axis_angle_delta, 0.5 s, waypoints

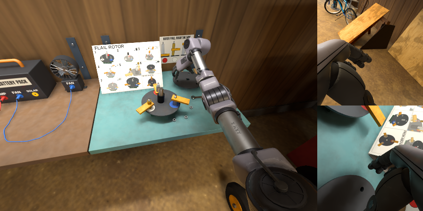R 463 -800 109, 2 -47 -88, 81 52 -26, 96, tips 15 -11 123, 26 102 125, 5 105 125, -16 105 122, -38 94 107. L 538 459 248, 71 41 -57, 50 -87 0, 96, tips 15 12 123, 26 -105 124, 5 -106 125, -16 -106 122, -40 -102 103. Base. Head -58 45. Camera 203 -69 581, 37 -60 -71, -85 -53 0

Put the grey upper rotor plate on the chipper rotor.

right position: -2.7 2.4 -4.0; rotation: -0.29 0.44 0.85 44.3; gripper: 7.0; thumb: 0.0 1.5 0.1; index: -0.1 -1.4 0.0; middle: 0.0 -2.0 0.0; ring: 0.2 -2.0 0.0; little: 0.4 -2.0 0.3
left position: -0.1 0.0 0.0; thumb: 0.0 0.0 0.0; index: 0.0 0.0 0.0; middle: 0.0 0.0 0.0
base: 0.0 0.0 0.0
